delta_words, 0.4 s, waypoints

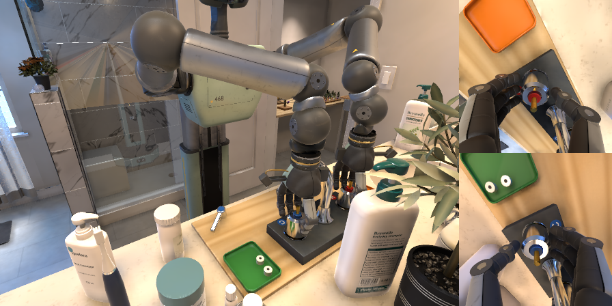R 156 382 457, 0 100 2, -20 -2 98, 52, tips 0 -36 145, 23 33 146, 0 34 147, -23 33 146. L 327 381 565, 1 100 3, -7 3 -100, 51, tips 0 35 145, 23 -33 146, 0 -34 147, -23 -33 146. Base. Camera 467, -1 41 91, 100 1 0

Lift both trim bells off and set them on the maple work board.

R left 2 cw 50 close 1t500499500i500500500m500500500 L right 0 cw 50 tipleft 1 close 1t500500500i500500500m500500500r500501500 B500500500
